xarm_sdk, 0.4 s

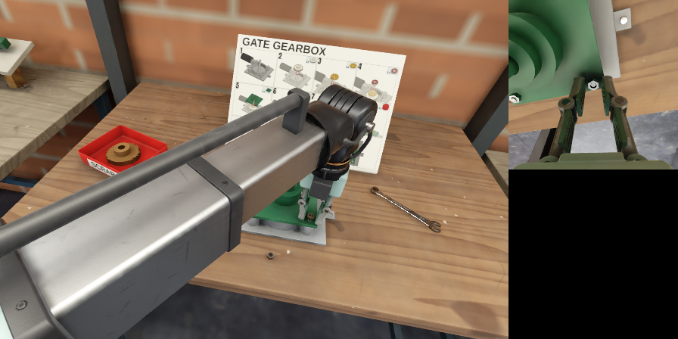R 754 -48 68, 0 0 -100, 34 -94 0, 21. Base. Camera 384 -172 512, 59 44 -68, 64 -76 6
arm.set_servo_cartesian([753.9, -48.3, 67.8, -179.8, 0.0, 20.0])
arm.set_gripper_position(190)
base.move(0.0, 0.0, 0.0)

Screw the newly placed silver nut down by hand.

arm.set_servo_cartesian([754.1, -48.4, 67.7, -179.8, -0.1, 85.0])
